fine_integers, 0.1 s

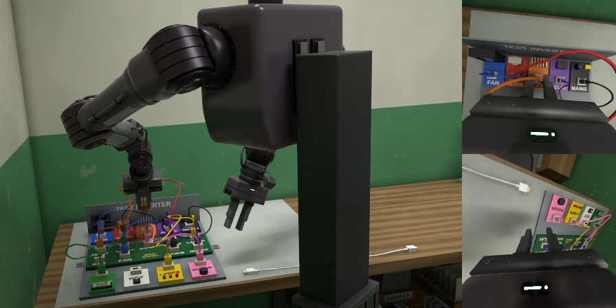R 258 -95 949, 17 38 -91, 22 89 41, 30. L 596 -58 948, 38 -27 -88, -58 -81 0, 17. Base. Camera -612 840 1442, 66 -71 -23, -74 -67 -5
25769,-9491,94936,3760,29279,6120,2973,59615,-5830,94847,27731,-8884,6891,1674,0,0,0

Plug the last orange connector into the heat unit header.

24484,-8769,94031,314,29688,4739,2973,59637,-5826,92241,27718,-8870,6920,0,4,-3,-1
